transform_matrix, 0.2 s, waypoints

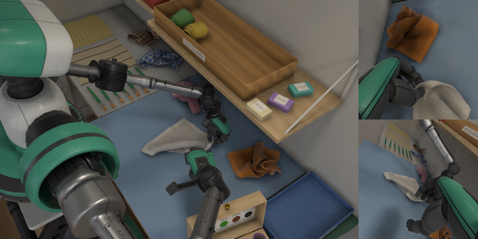R 340 -202 204, 10 24 -97, 38 89 26, 52, tips 15 13 124, 21 80 125, 4 81 125, -13 81 121, -28 83 109. L 550 -51 53, -24 25 -94, -66 67 34, 3, tips 16 -41 123, 21 -58 125, 5 -59 125, -12 -54 122, -28 -56 109. Base. Camera -26 -653 1092, 38 55 -75, 83 -56 1
right matrix: -0.922 0.376 0.096 0.340 0.388 0.889 0.243 -0.202 0.006 0.261 -0.965 0.204; gripper: 0.052; thumb: 0.015 0.013 0.124; index: 0.021 0.080 0.125; middle: 0.004 0.081 0.125; ring: -0.013 0.081 0.121; little: -0.028 0.083 0.109
left matrix: -0.716 -0.657 -0.236 0.550 -0.698 0.673 0.246 -0.051 -0.003 0.341 -0.940 0.053; gripper: 0.003; thumb: 0.016 -0.041 0.123; index: 0.021 -0.058 0.125; middle: 0.005 -0.059 0.125; ring: -0.012 -0.054 0.122; little: -0.028 -0.056 0.109
base: 0.000 0.000 0.000

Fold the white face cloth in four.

right matrix: -0.922 0.376 0.096 0.339 0.388 0.889 0.243 -0.202 0.006 0.261 -0.965 0.204; thumb: 0.014 0.013 0.124; ring: -0.013 0.082 0.121
left matrix: -0.716 -0.659 -0.231 0.551 -0.698 0.673 0.244 -0.052 -0.005 0.336 -0.942 0.053; gripper: 0.000; thumb: 0.017 -0.053 0.119; index: 0.021 -0.050 0.122; middle: 0.004 -0.055 0.124
